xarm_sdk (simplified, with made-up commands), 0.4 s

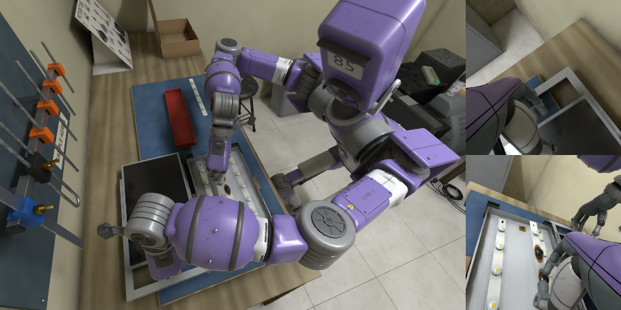R 499 -19 66, 1 3 -100, 50 86 3, 3, tips 17 33 106, 18 59 108, 6 44 67, -10 41 60. L 710 141 72, 5 -55 -84, -3 -84 55, 44, tips 15 -17 124, 21 -76 125, 4 -76 125, -12 -77 121. Base. Camera 620 340 660, -24 -57 -78, -94 34 4
right.set_servo_cartesian([498.6, -18.8, 66.4, 178.5, -0.5, 149.9])
right.set_gripper_position(26)
right.move_thumb(17.5, 33.1, 106.4)
right.move_index(18.2, 58.5, 108.1)
right.move_middle(6.2, 43.5, 66.9)
right.move_ring(-10.3, 41.3, 59.6)
left.set_servo_cartesian([709.8, 140.6, 71.6, 146.8, -3.2, -0.2])
left.set_gripper_position(389)
left.move_thumb(14.9, -17.1, 124.4)
left.move_index(20.7, -76.1, 125.3)
left.move_middle(4.0, -75.9, 125.3)
left.move_ring(-12.5, -76.8, 121.4)
base.move(0.0, 0.0, 0.0)

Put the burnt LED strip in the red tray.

right.set_servo_cartesian([518.7, -118.3, 66.6, 178.5, -0.5, 149.4])
right.set_gripper_position(0)
right.move_thumb(17.6, 35.8, 105.2)
right.move_index(18.3, 55.3, 106.6)
right.move_middle(6.2, 43.5, 66.8)
left.set_servo_cartesian([709.8, 140.4, 71.5, 146.9, -3.2, -0.2])
left.move_thumb(14.9, -16.6, 124.8)
left.move_index(20.7, -75.5, 125.3)
left.move_middle(4.1, -76.3, 124.9)
left.move_ring(-12.4, -76.6, 122.0)
